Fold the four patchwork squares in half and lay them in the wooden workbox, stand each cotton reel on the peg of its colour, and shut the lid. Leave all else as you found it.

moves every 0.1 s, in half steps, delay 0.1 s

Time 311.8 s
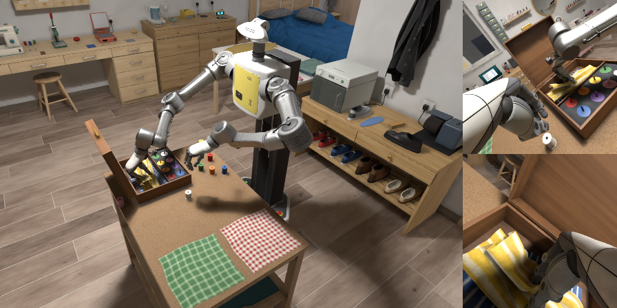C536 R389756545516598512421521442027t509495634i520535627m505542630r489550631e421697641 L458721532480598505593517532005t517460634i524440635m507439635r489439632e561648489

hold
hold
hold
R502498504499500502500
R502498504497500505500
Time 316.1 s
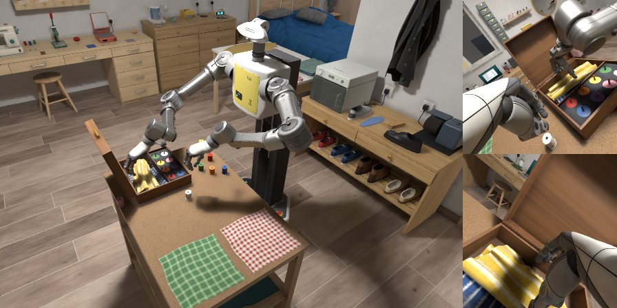C536 R390743545495600497419494441083t509490633i525584635m506594635r489584631e417700652 L458721532480598505593517532005t517460634i524440635m507439635r489439632e561648489

Rm501494500
R502494504
hold
hold
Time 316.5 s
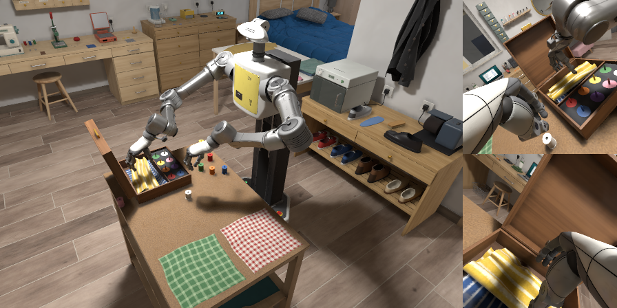C536 R391736547495600497420494441080t509490633i525585635m506586635r489584631e416698653 L458721532480598505593517532005t517460634i524440635m507439635r489439632e561648489

hold
hold
R505490511t501506501i500504500m500503500r500505500
R510480521500498500500t501509501
R513470533t502511500
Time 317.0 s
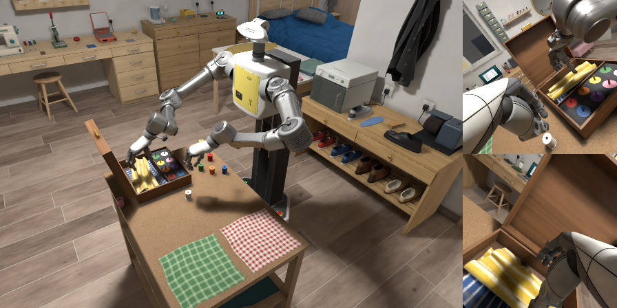C536 R392735548495600497420494441078t509493634i525587635m506587635r489587631e416698653 L458721532480598505593517532005t517460634i524440635m507439635r489439632e561648489

R519462542500496500500t502510500
R524458557500494500500t502510500
R525460570501494498500t502510500
R525466580501494498500t500504500i500497500m500499500
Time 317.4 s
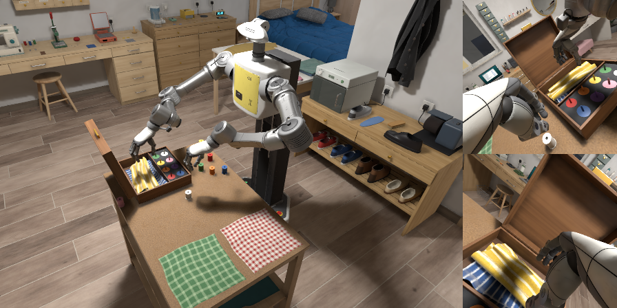C536 R396727557495600496422494438066t511506634i525589635m506589635r489589631e413698661 L458721532480598505593517532005t517460634i524440635m507439635r489439632e561648489

R524474585500494500500t500513500i499492500m500496500e485496575
R522480585499494502500t500502500i500501500m500500501
R519484588500494500500t500501500i500503500m500501500
R517488589500492500500
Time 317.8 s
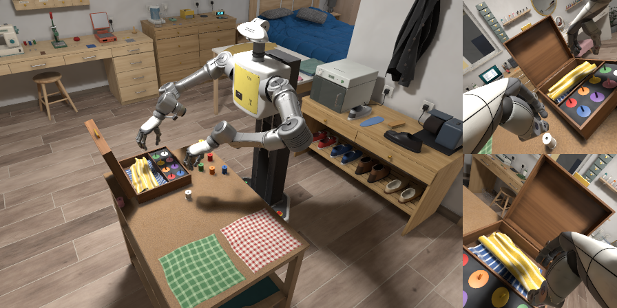C536 R400723572495600495424493435054t513516634i525584635m506587635r489589631e410698677 L458721532480598505593517532005t517460634i524440635m507439635r489439632e561648489

R514490589499492502500t500499500
R510494592499492502500
R507496592499492502500
R503498592498492503500e513480608
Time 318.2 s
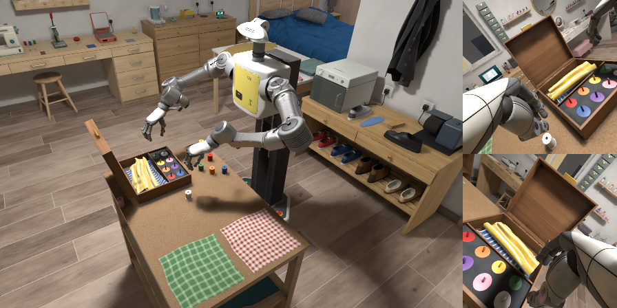C536 R403721593493600493428491431059t512513634i525588635m506588635r489589631e411698696 L458721532480598505593517532005t517460634i524440635m507439635r489439632e561648489

R498500591496492502500
R495500581496492502500
R495500567498494503500
R495500550499494502500
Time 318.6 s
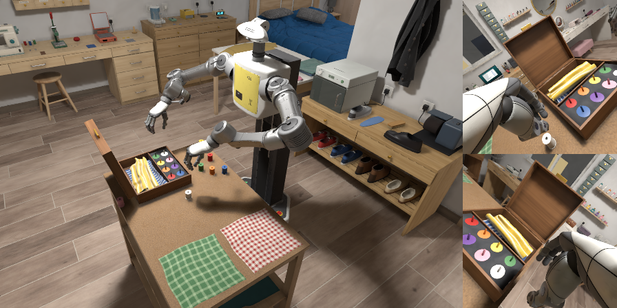C536 R403721610491599490433487427059t512513634i525588635m506588635r489589631e415693719 L458721532480598505593517532005t517460634i524440635m507439635r489439632e561648489

R495500535
R499498519500498500500
hold
R502498501
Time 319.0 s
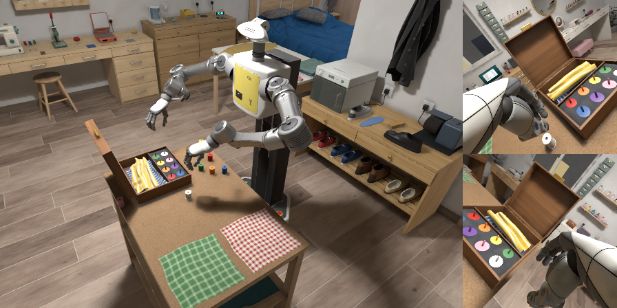C536 R402721616491599489435486426059t512513634i525588635m506588635r489589631e419690728 L458721532480598504593517532005t517460634i524440635m507439635r489439632e561648489

hold
L500498500t500502500i500498500m500498500r500498500
L490498500498498499500t499505500i500494500m500495500r500494500
L477498501497498498500t499508500i500491500m500492500r500491500
L461500500496496495500t498510500i500489500m500490500r500491500
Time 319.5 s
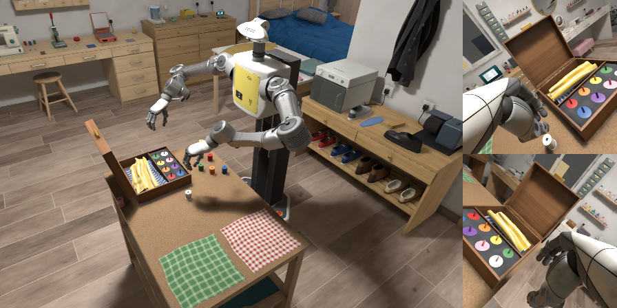C536 R402721616491599490435486426059t512513634i525588635m506588635r489589631e419689729 L457721532481598504593517532011t516463634i524436635m507436635r488435632e560648489

L447500500495494494500t499508500i500492500m500492500r500492500
L434502501493492493500t499505500m500495500
L425504500494492491500e405494515
L420508501494492491500e402496520
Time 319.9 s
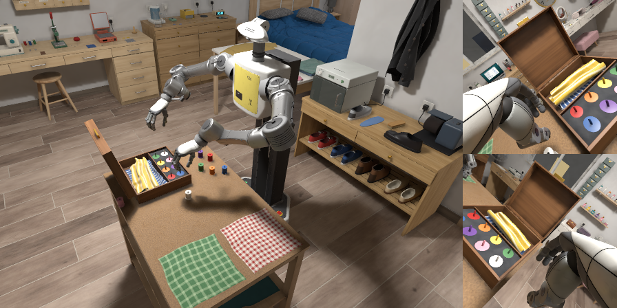C536 R402721616491599490435486426059t512513634i525588635m506588635r489589631e419689728 L447721531485599500593514535029t515472634i524427635m507427635r488426632e546648490

L420508501495492494500e409502523
L422510500496492495500e413504528
L423512498499492494500
L422512500499492497500
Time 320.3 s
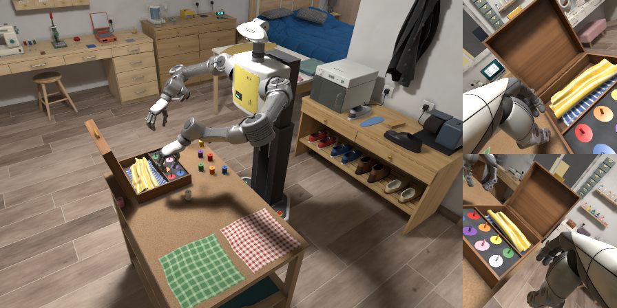C536 R402721616491599490435486426059t512513634i525588635m506588635r489589631e418690728 L428724531492600496591509541030t515473634i524426635m507426635r488425632e528648494

L422520500501494498500
L423522498501494498500
L425526500501494498500
L431532501501494498500e433526541
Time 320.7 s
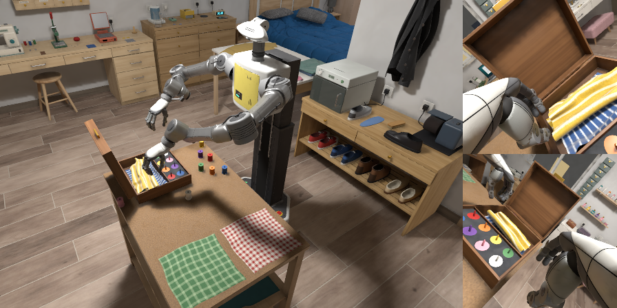C536 R402721616491599490435486426059t512513634i525588635m506588635r489589631e419689729 L411729531495600497589505545030t515473634i524426635m507426635r488425632e513651501

L437542500501494498500e436530544
L451556500502498497500
L466566501503500495500
L483566500
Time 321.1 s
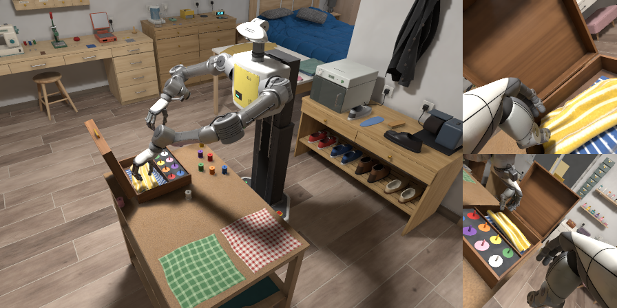C536 R402721617491599490435486426059t512513634i525588635m506588635r489589631e418689729 L399739532499600499588501548030t515473634i524426635m507426635r488425632e500656509

L496558499
L504546498
L506532499500500500500e493522510
L507516500
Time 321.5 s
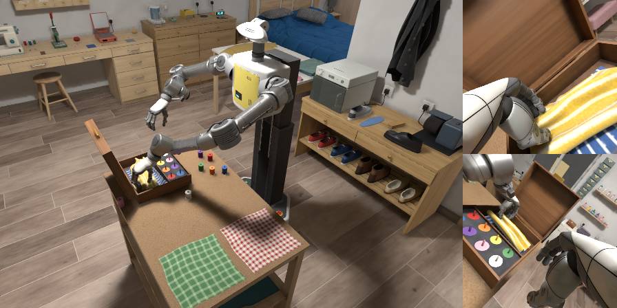C536 R402721616491599490435486426059t512513634i525588635m506588635r489589631e418689729 L397750532500600500588500548030t515473634i524426635m507426635r488425632e497665513

L511504502
L516500501
L519500504
L522498503
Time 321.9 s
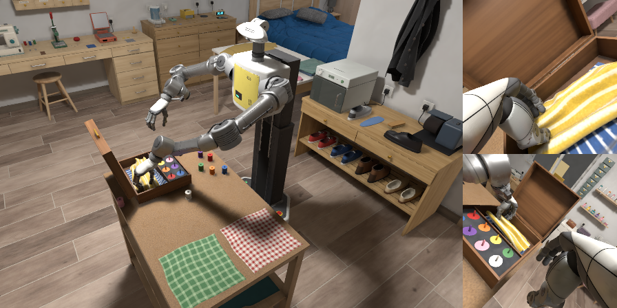C536 R402721617491599490435486426059t512513634i525588635m506588635r489589631e419689729 L399752532500600499588500548030t515473634i524426635m507426635r488425632e498666513

L522498503
L521498505
L523500506
L519500504
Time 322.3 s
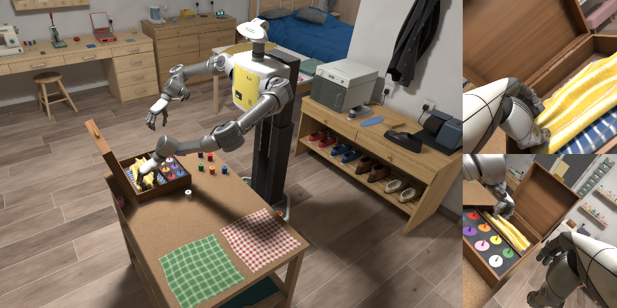C536 R402721616491599490435486426059t512513634i525588635m506588635r489589631e419689729 L403752533500600499588500548030t515473634i524426635m507426635r488425632e501667511

L516500501
L509498501
L506498502
hold
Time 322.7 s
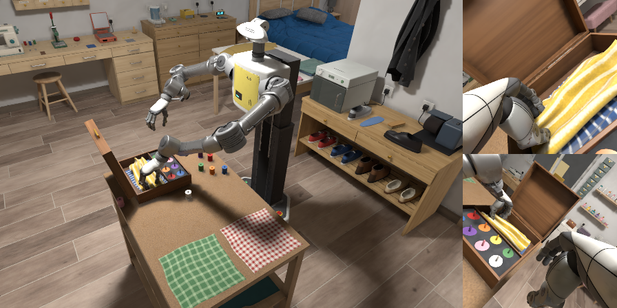C536 R402721616491599490435486426059t512513634i525588635m506588635r489589631e419689729 L405752533500600500588500548030t515473634i524426635m507426635r488425632e502667509

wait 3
L504498498
hold
L504498498
hold
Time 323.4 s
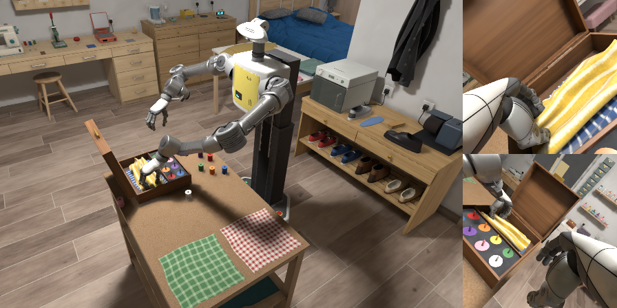C536 R402721616491599490435486426059t512513634i525588635m506588635r489589631e419689729 L405752533500600500588500548030t515473634i524426635m507426635r488425632e503667509

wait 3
L503486499t499503500i500497500m500497500r500497500
L503474499502498501500e496482499
L503460499e501474496
L506448499501500503500e503466492
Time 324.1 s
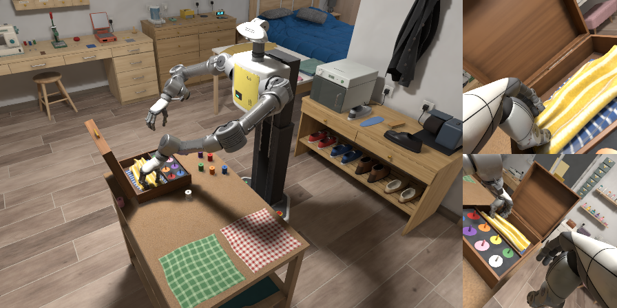C536 R402721616491599490435486426059t512513634i525588635m506588635r489589631e419689729 L405750533500600500588500548033t515474634i524425635m507424635r488424632e503665509

L517438500498502503500
L532434500497504505500
L544438499498504506500
L556446500498506506500
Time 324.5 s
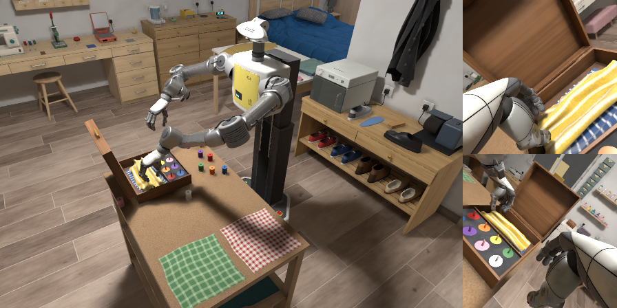C536 R402721616491599490435486426059t512513634i525588635m506588635r489589631e419689729 L408738533497600499588503547036t514475634i524423635m507423635r488422632e507657505

L564456498497506505500
L570464497498506503500e555472470
L574470495499506502500e559474470
L577474494499506502500e565482472
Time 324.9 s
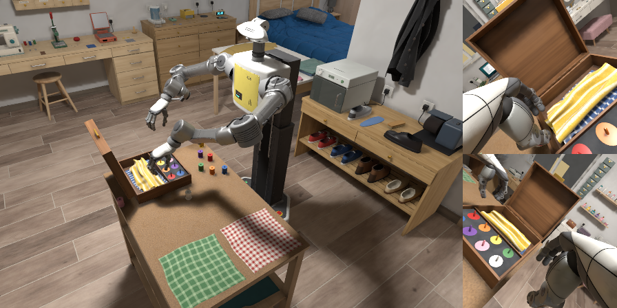C536 R402721616491599490435486426059t512513634i525588635m506588635r489589631e419689729 L421728533493600497590508543036t514475634i525423635m507423635r488422632e518651498

L578480493499504502500e566484475
L578486493499504502500e566486478
L577488490499504502500e570488480
L578490493500504500500e570490483
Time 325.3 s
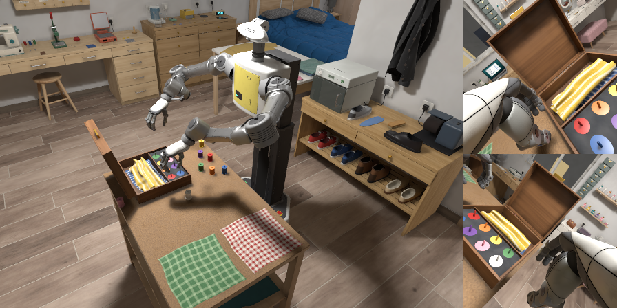C536 R402721616491599490435486426059t512513634i525588635m506588635r489589631e419689729 L436724531491599496591510540036t514475634i524423635m507423635r488422632e533648493

L571494493500504500500e565494486
L559496492500504500500e553494493
L545498494
L531498497
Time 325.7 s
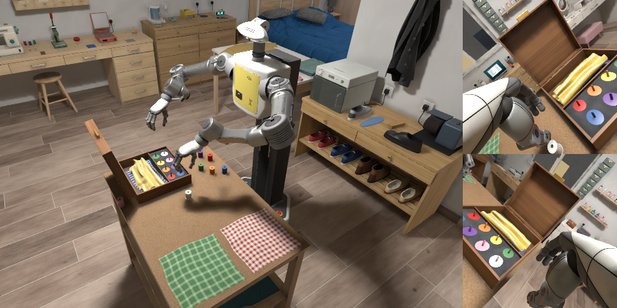C536 R402721616491599490435486426059t512513634i525588635m506588635r489589631e419689729 L450722529489599496592511538036t514475634i524423635m507423635r488422632e547646490

L517500500
hold
hold
hold
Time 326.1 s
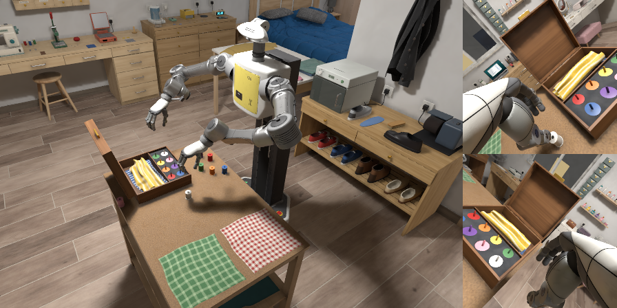C536 R402721616491599490435486426059t512513634i525588635m506588635r489589631e419689728 L454722529490599496592511537036t514475634i524423635m507423635r488422632e551646489

L492498502501500498500t500501500i500499500m500499500r500499500
L482498505502500497500t500502500i500498500m500498500r500498500
L467498509503498495500
L456500511502496494500
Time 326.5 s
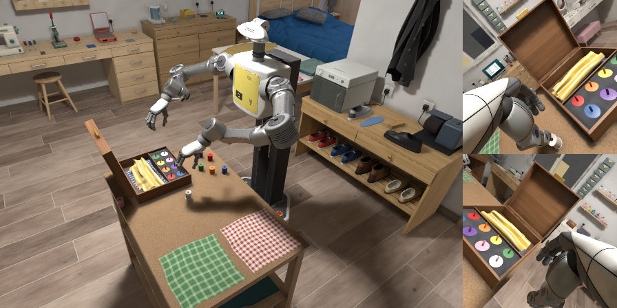C536 R402721616491599490435486426059t512513634i525588635m506588635r489589631e419689728 L452722529492600497592509537039t514477634i525422635m507422635r488421632e548645489

L447502514503496492500
L440502517504494491500e423490517
L436502519504494491500
L436504522504494491500
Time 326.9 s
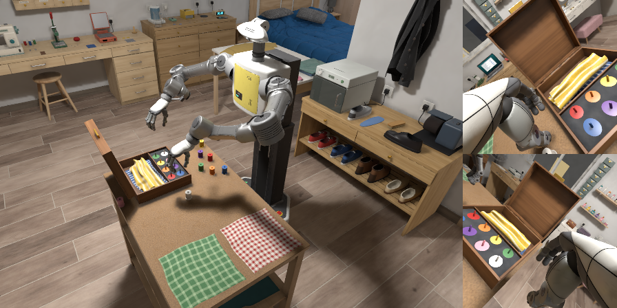C536 R402721616491599490435486426059t512513634i525588635m506588635r489589631e419689728 L440723532498600500591502541040t514477634i525421635m507421635r488420632e535644492

L438508523505494489500
L438508523505494489500
L439510526504494491500
L440510527504494491500e423498542
